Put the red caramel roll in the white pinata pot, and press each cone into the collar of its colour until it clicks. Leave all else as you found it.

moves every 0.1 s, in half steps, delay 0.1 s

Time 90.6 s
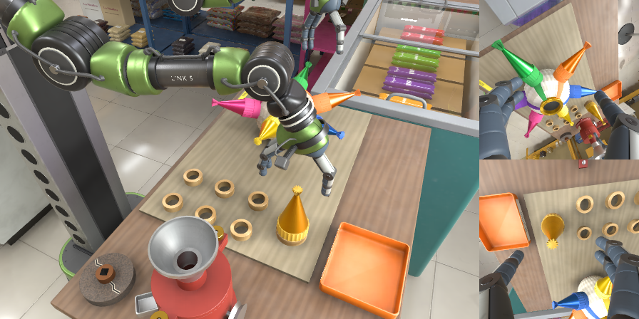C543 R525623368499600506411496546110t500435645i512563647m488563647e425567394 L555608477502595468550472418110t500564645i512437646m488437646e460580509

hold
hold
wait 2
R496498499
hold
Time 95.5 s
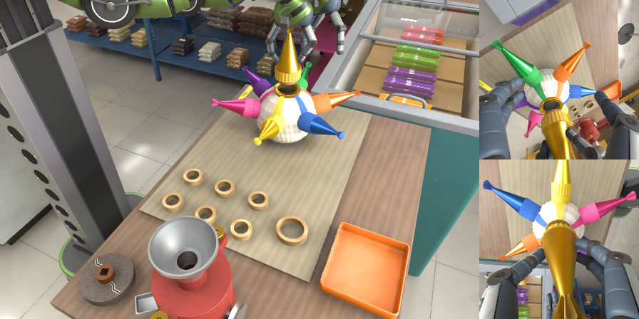C543 R530605459500600500404500528041t500472644i512531647m488530646e431557435 L555608477502595468550472418110t500564645i512437646m488437646e460580508

R501506498501500502500
R504514499500500506500
R504524499
R501532498501500504500
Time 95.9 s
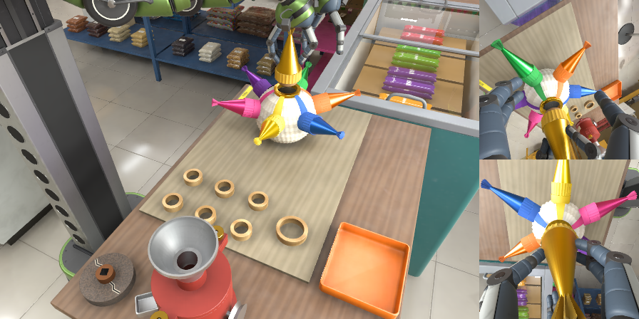C543 R530606459498600500404498528041t500472644i512531647m488530646e432556435 L555608477502595468550472418110t500564645i512437646m488437646e460580508

R499532498
R497528497
R496524499
R496522499
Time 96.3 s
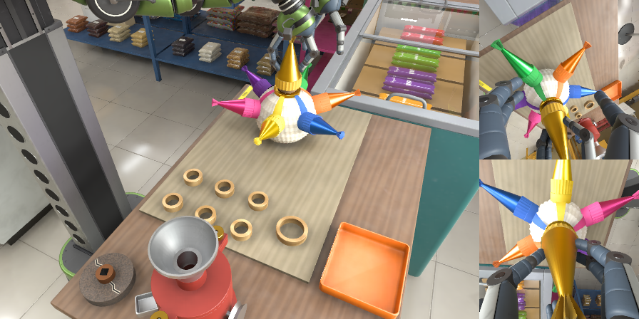C543 R531611459496600500404496528041t500472644i512531647m488530646e434554435 L555608477502595468550472418110t500564645i512437646m488437646e460580508

R496516499
R496508499
hold
hold
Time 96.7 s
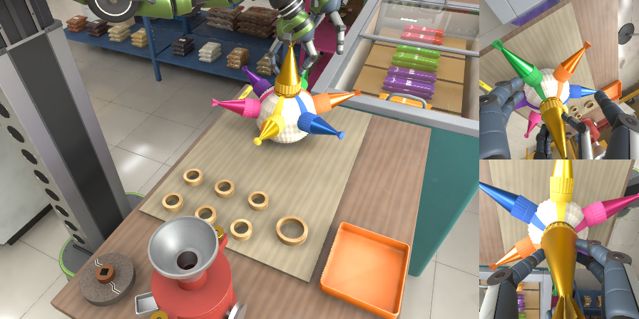C543 R531614459496600500404496528041t500472644i512531647m488530646e434554435 L555608477502595468550472418110t500564645i512437646m488437646e460580508

R496512499t500528490i500472490m500473491
R496522499
R494530498
R494534498
R495534496t500530488i500473492m500475492 L500500500
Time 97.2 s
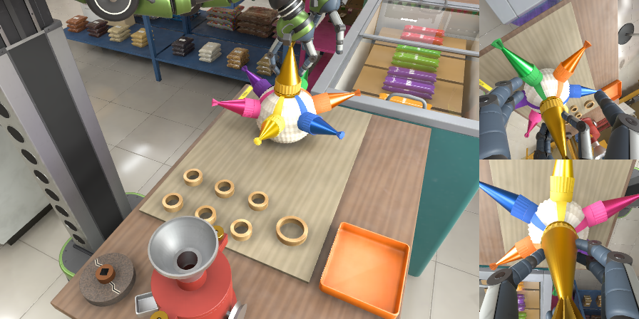C543 R531614459497600501404497528041t500472644i512531646m488530646e434554435 L554607477502595468550472418110t500564645i512437646m488437646e460580508

hold
R495518496
R495506496
R494496498
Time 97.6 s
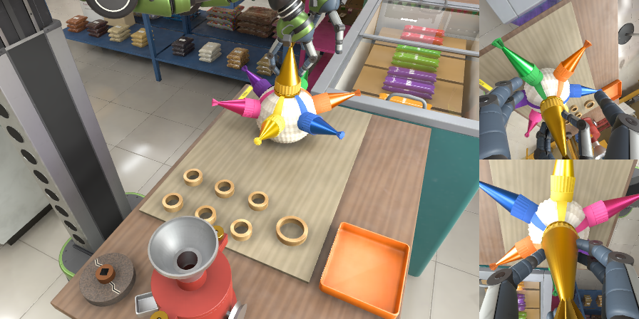C543 R531615459497600501404497528041t500473643i512532646m488531646e435553435 L554607477502595468550472418110t500564645i512437646m488437646e460579508

R494490498
R494488498
hold
R494490498
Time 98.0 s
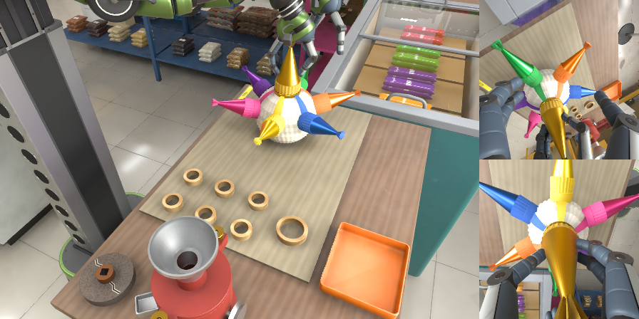C543 R531614459496600500404496528041t500473644i512532646m488531646e434554435 L555608477502595468550472418110t500564645i512437646m488437646e460580508

hold
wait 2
R496494499t500515495i500486497m500487497
R496496499t500501500i500499500m500500501
R496492499t500499500i500501500m500501500
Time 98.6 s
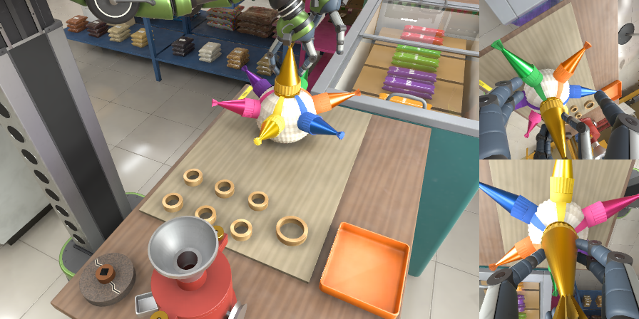C543 R531614459496600500404497528041t500473644i512532646m488530646e433555435 L555608477502595468550472418110t500564645i512437646m488437646e460580508

R496488499t500498500i500503500m500502500
R494474498t500497500i500503500m500503499
R493462494t500490501i500507500m500508500
R485460474t500482501i500515500m500516500
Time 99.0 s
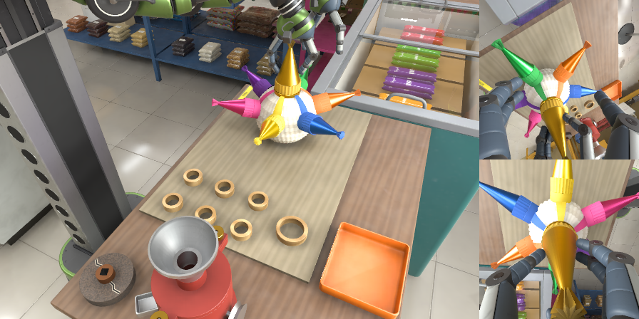C543 R531612459497600500404497528046t500470644i512534647m488533646e434554435 L554607477502595468550472418110t500564645i512437646m488437646e460580508

R473468452t500475501i500522500m500522500
R460482425t500474501i500524500m500523500
R449490405t500482500i500516499
R443498393m500509500
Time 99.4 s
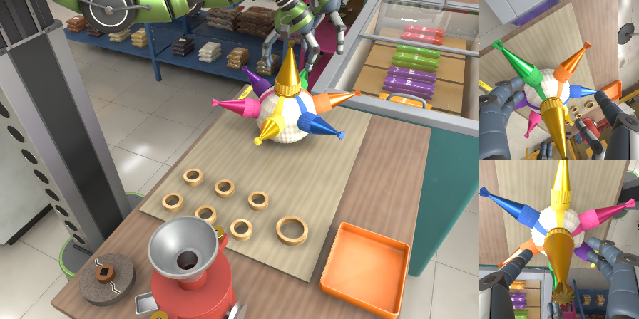C543 R528607453497600500404497528092t500445646i512555647m488554647e430560431 L555608477502595468550472418110t500564645i512437646m488437646e460580508

R439502383
R438506381
R440508386
R454506417
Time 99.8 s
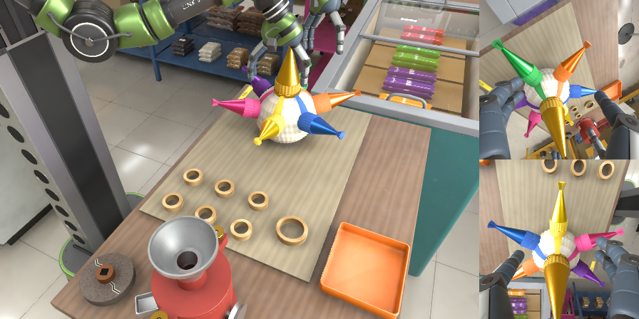C543 R519607436497600501404497528110t500436645i512563646m488563647e421571422 L554607477502595468550472418110t500564645i512437646m488437646e460580508

hold
hold
hold
hold
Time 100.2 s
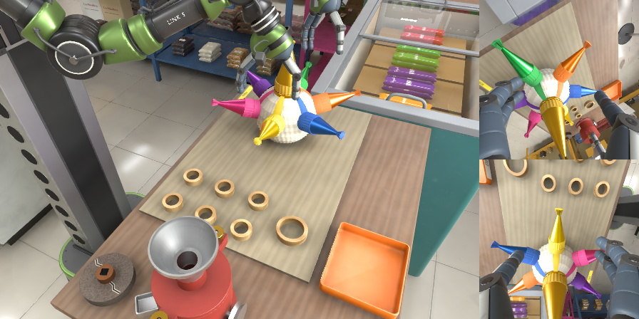C543 R514608425497600501404497528110t500436645i512563646m488563647e416576418 L554607477502595468550472418110t500564645i512437646m488437646e460580509

hold
hold
hold
hold
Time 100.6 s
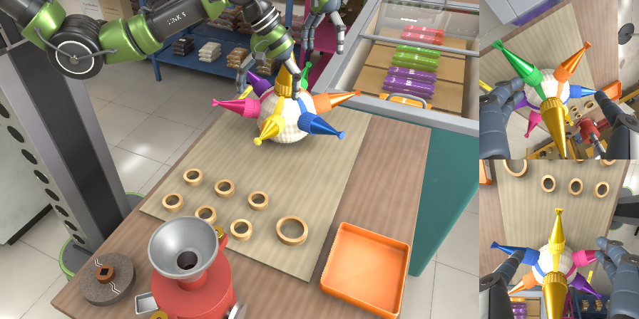C543 R514608425496600500404496528110t500436645i512563646m488563647e416576418 L555608477502595468550472418110t500564645i512437646m488437646e460580508

hold
hold
hold
hold
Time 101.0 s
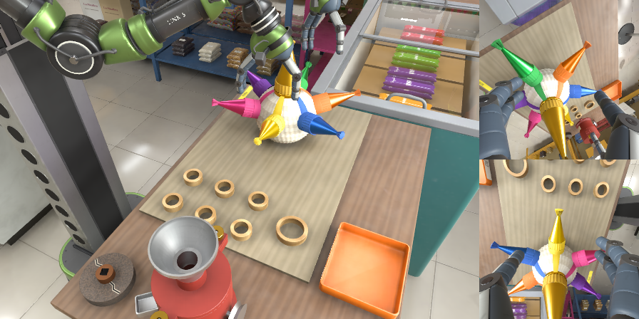C543 R514608425496600500404496528110t500436645i512563646m488563647e416576418 L555608477502595468550472418110t500564645i512437646m488437646e460580508

hold
hold
hold
hold
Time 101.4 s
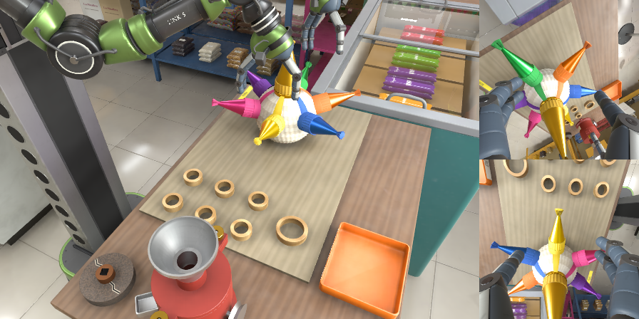C543 R514608425496600500404496528110t500436645i512563646m488563647e416576418 L555608477502595468550472418110t500564645i512437646m488437646e460580508

done
